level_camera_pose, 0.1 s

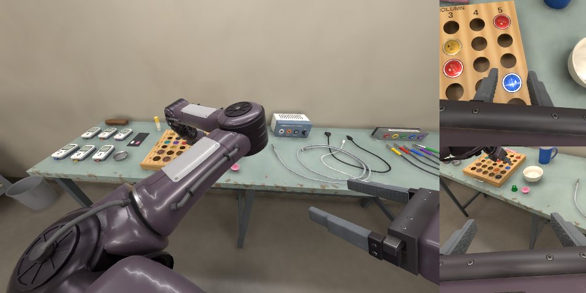R 205 226 148, -44 50 75, 87 1 50, 110. L -104 437 624, 20 77 61, 95 0 -32, 43. Camera 520, 0 60 80, 100 0 0
R551556287456550575587501550110 L474609406520577561595500468043

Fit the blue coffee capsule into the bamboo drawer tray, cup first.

hold
